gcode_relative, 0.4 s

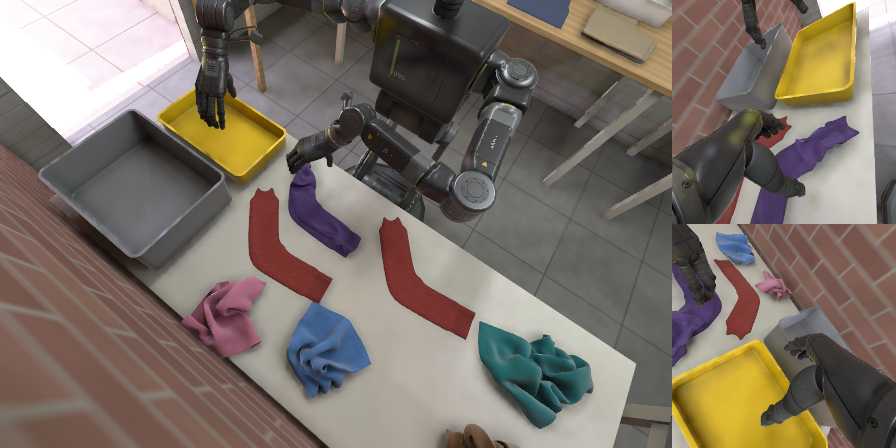R 442 -372 193, 0 0 -100, 90 45 0, 96, tips 15 -12 123, 21 106 124, 4 106 125, -13 106 122, -28 103 102. L 393 -112 120, 1 -1 -100, -63 78 -2, 89, tips 15 5 124, 21 -99 125, 3 -99 125, -12 -99 122, -27 -99 105. Base. Camera 828 231 892, -38 -20 -90, -59 80 7

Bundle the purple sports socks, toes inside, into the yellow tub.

T1 G91 G1 X-6.4 Y38.1 Z-12.8 A0.0 B0.0 C4.5 S96.0
T1 M100 (thumb) 0.0 -1.1 -0.1
T1 M100 (ring) 0.0 -0.4 -1.0
T1 M100 (little) 1.1 -2.3 1.4
T2 G91 G1 X20.9 Y71.9 Z16.2 A0.4 B0.4 C0.0 S89.3
